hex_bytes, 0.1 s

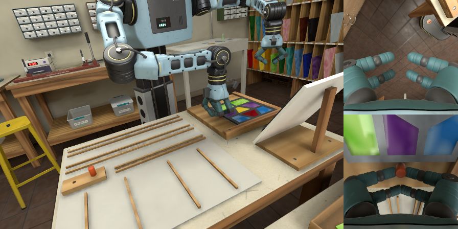R 124 336 627, -5 100 -2, 41 0 -91, 8, tips 19 -12 107, 19 12 107, -19 4 107, -19 -5 106. L 427 232 883, 0 100 0, -94 0 35, 20, tips 19 18 109, 19 -18 109, -19 -18 109, -19 18 109. Base. Camera 1211, -6 43 90, 99 13 0

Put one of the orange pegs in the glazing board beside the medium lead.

7FA8008028037D47FFFFF800800800800800800800800800800800800800800800800800800D28800800800800800800800800800800800800800800800
